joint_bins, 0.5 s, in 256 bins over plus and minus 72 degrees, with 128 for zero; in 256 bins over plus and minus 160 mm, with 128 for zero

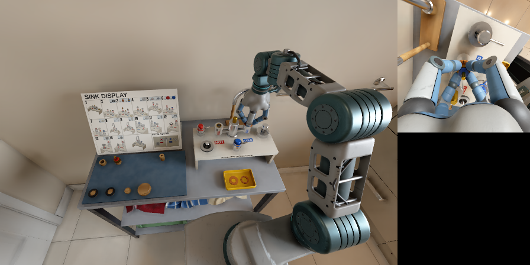R joints 80 -88 24 81 0 75 -147, 511 -108 193, 0 0 -100, -90 43 0, 18, tips 0 -19 157, 19 0 157, 0 18 158, -19 0 157. Torso joints 578. Base. Head -5 50. Camera 16 156 726, 64 -6 -77, -9 -100 0

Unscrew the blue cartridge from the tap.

127 129 128 128 127 128 140 53 128 107 136 155 128 141 128 158 142 99 128 142 128 128 128 128 128 128
